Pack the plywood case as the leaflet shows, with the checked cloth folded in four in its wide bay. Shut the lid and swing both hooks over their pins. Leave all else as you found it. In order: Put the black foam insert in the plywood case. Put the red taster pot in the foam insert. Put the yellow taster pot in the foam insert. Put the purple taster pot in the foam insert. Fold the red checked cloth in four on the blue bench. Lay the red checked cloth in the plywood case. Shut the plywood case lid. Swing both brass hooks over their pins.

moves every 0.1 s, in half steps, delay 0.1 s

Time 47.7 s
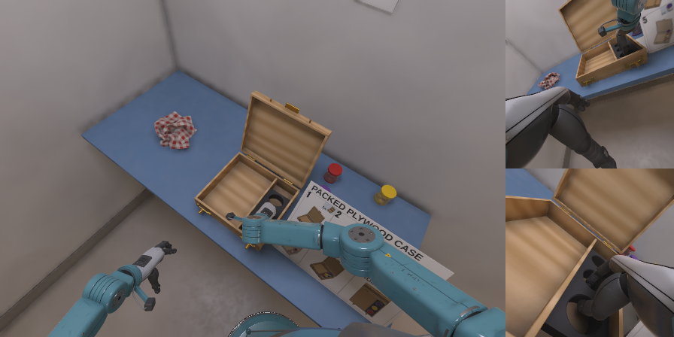C557 R521718339494600508562498579019t514528624i521561625m504562624e572642291 L446702291516598494480497402096t515512623i521394624m504394625e412631206

Rt500497500i500503500m500503500
Rt501491500i500511500m500509500
Rt501490500i500514500m500511501
Rt501493500i500511500m500509501
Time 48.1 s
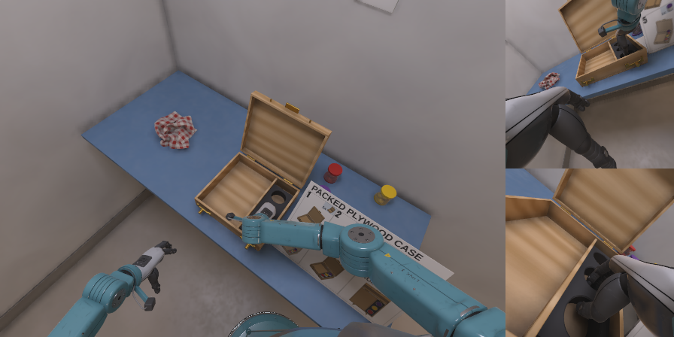C557 R521718339494600508562498579032t515522624i521568625m504569624e572642291 L446702291516598494480497402096t515512623i521394624m504394625e412631206

hold
Rm500502500
hold
Rm500501500
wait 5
R500496500
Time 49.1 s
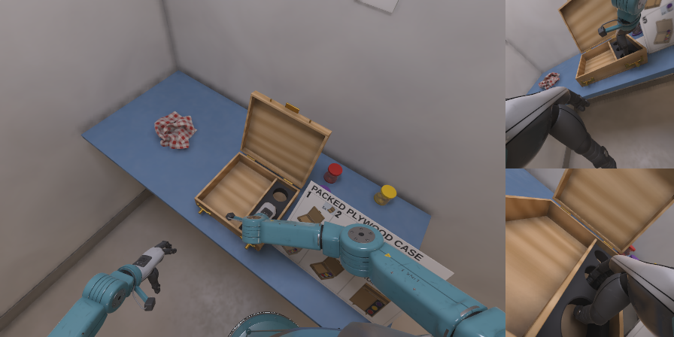C557 R521718339494600508562498579045t515517624i521576625m504577625e572642291 L446702291516598494480497402096t515512623i521394624m504394625e412631206

R500486500
R500468500
R500448500
R501448502
